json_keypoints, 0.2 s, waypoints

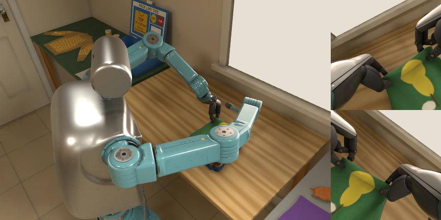R 627 -27 97, -33 7 -94, 86 43 -27, 0, tips 17 38 123, 16 58 124, 6 45 63. L 567 94 97, -11 -35 -93, -86 -44 26, 0, tips 13 -36 123, 16 -56 124, 7 -44 63. Base. Camera 55 -758 989, 23 73 -64, 93 -35 -7
{"right": {"points": [666.3, -35.3, 209.8, 618.7, -31.6, 99.3, 635.9, -22.9, 94.0], "thumb": [16.5, 37.7, 122.9], "index": [16.3, 57.5, 124.0], "middle": [6.3, 44.7, 62.6]}, "left": {"points": [580.1, 135.2, 208.4, 558.1, 89.4, 99.2, 575.3, 98.1, 93.9], "thumb": [13.3, -36.1, 123.4], "index": [16.2, -55.7, 124.4], "middle": [6.8, -44.5, 62.9]}, "base": [0.0, 0.0, 0.000]}

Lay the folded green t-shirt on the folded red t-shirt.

{"right": {"points": [671.4, -32.2, 205.1, 623.3, -28.5, 94.7, 640.7, -19.6, 89.3], "thumb": [16.4, 43.5, 120.9], "index": [17.2, 51.8, 122.1], "middle": [6.2, 44.8, 62.6]}, "left": {"points": [584.8, 138.4, 204.1, 562.5, 92.2, 95.2, 579.7, 100.9, 89.8], "thumb": [16.0, -43.7, 121.1], "index": [17.2, -48.4, 121.5], "middle": [6.8, -44.6, 62.9]}, "base": [0.0, 0.1, 0.000]}
